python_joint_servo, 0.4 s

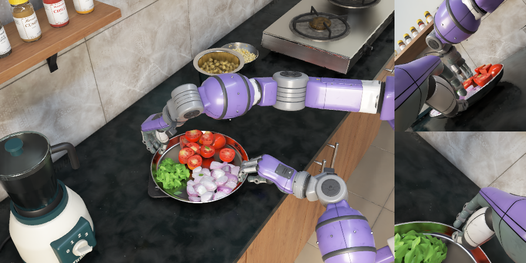R joints 119 29 -68 49 -136 79 -126, 746 -308 47, 0 0 -100, 81 -59 0, 8, tips 15 36 123, 21 58 125, 0 59 125, -14 59 122. L joints 89 17 -75 119 -9 -61 65, 514 -164 48, 57 -43 -70, -57 42 -71, 6, tips 15 -37 124, 21 -58 125, 3 -59 124, -12 -60 122. Torso joints 302. Camera 705 558 874, -6 -74 -67, -99 13 -5
right.servo_j([2.080, 0.498, -1.183, 0.850, -2.378, 1.382, -2.205])
right.gripper.move(0.008)
right.move_thumb(0.015, 0.036, 0.123)
right.move_index(0.021, 0.058, 0.125)
right.move_middle(0.000, 0.059, 0.125)
right.move_ring(-0.014, 0.059, 0.122)
left.servo_j([1.555, 0.289, -1.314, 2.072, -0.160, -1.066, 1.130])
left.gripper.move(0.006)
left.move_thumb(0.015, -0.037, 0.124)
left.move_index(0.021, -0.058, 0.125)
left.move_middle(0.003, -0.059, 0.124)
left.move_ring(-0.012, -0.060, 0.122)
torso.move(0.302)

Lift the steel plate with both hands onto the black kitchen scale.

right.servo_j([2.209, 0.431, -1.176, 0.700, -2.350, 1.422, -2.312])
right.gripper.move(0.044)
right.move_thumb(0.015, 0.018, 0.125)
right.move_index(0.021, 0.077, 0.125)
right.move_middle(0.004, 0.076, 0.125)
right.move_ring(-0.012, 0.077, 0.122)
left.servo_j([1.653, 0.292, -1.248, 2.208, -0.013, -1.224, 1.082])
left.gripper.move(0.036)
left.move_thumb(0.015, -0.021, 0.125)
left.move_index(0.021, -0.072, 0.125)
left.move_middle(0.004, -0.072, 0.125)
left.move_ring(-0.012, -0.074, 0.121)
